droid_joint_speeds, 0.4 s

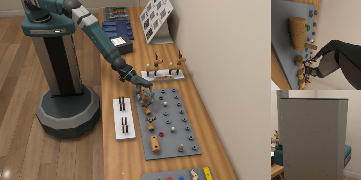R joints -45 74 56 -18 -66, 671 569 893, 84 6 -54, -3 100 7, 17, tips 16 24 124, 15 70 126, 6 43 74. Torso joints 673. Base. Camera 1394 398 1707, -70 11 -71, 13 99 2

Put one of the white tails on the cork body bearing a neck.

[0.00, -0.03, 0.03, 0.00, 0.00, 0.62, 0.000, -0.015, 0.000, 0.000, 0.015, 0.001, 0.000, 0.000, 0.000, 0.000, 0.000, 0.000, 0.000]
